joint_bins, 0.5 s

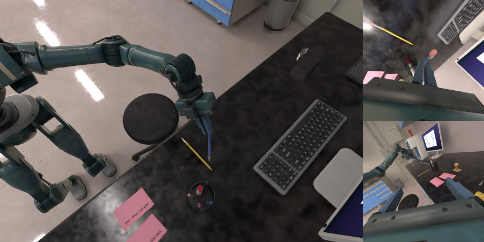R joints 20 40 -17 131 -93 49 -13, 411 -64 235, 36 92 -14, 90 -38 -19, 110. L joints 60 66 -33 68 -107 76 -72, 577 558 201, 59 -3 -80, 73 44 53, 6. Torso joints 361. Camera 731 342 776, -36 27 -89, 65 76 -3

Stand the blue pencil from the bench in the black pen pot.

128 128 128 128 128 128 128 255 184 95 97 127 91 173 59 1 128
